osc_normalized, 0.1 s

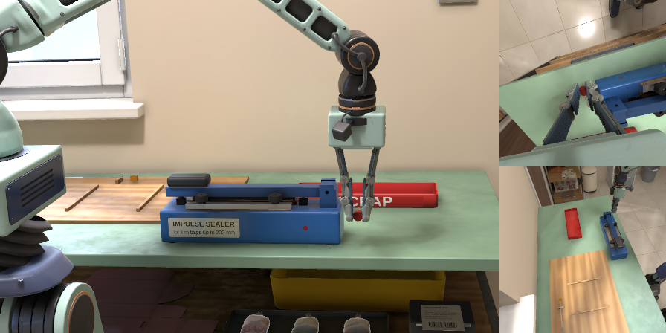R 320 -553 77, 9 1 -100, 1 100 2, 16. Base. Camera -1110 -613 504, 96 17 -23, 16 -99 -5

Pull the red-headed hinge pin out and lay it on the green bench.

[0.062, -0.038, -0.086, 0.005, 0.023, 0.000, 1.00, 0.000, 0.000, 0.000]
